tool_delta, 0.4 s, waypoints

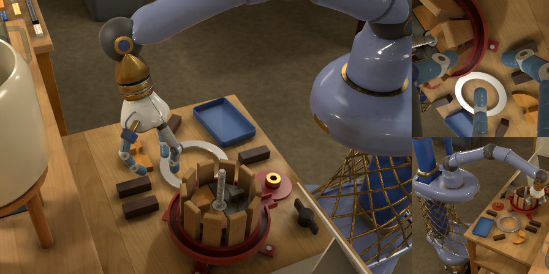R -71 666 652, 23 95 -20, -75 31 59, 56, tips 0 -37 147, 31 18 146, -31 18 147. Base. Camera 843, 2 68 74, 100 -3 0

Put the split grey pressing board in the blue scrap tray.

R451398474475480410476t500514498i487493498m514493498 B500500500
